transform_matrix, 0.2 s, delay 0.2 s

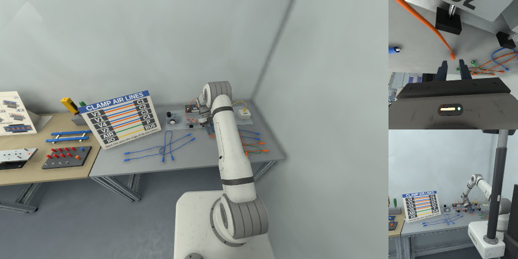R 583 3 40, -55 -29 -79, 47 -88 0, 29. Base. Camera 2 147 755, 65 -3 -76, -4 -100 0
matrix: 0.695 0.469 -0.546 0.583 0.367 -0.883 -0.292 0.003 -0.619 0.003 -0.786 0.040; gripper: 0.029
base: 0.000 0.000 0.000

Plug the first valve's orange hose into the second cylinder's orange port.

matrix: 0.667 0.480 -0.570 0.578 0.362 -0.877 -0.314 0.000 -0.651 0.003 -0.759 0.021
